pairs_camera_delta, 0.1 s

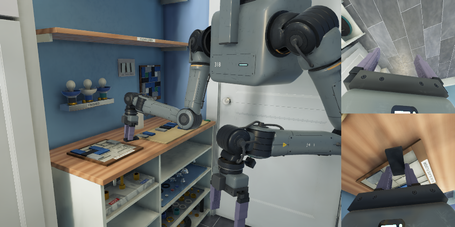R -228 127 1342, -12 99 12, 58 17 -80, 36. L 153 274 674, -5 99 13, 44 14 -89, 94. Base. Camera 465, 0 -98 -21

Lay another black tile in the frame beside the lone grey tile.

R: position x=-29 y=+2 z=-9 rotation rx=+0.0 ry=-8.9 rz=-1.7 grip=-36 | L: position x=+0 y=+0 z=+0 | base forward=+0 left=+0 turn_left=+0.0
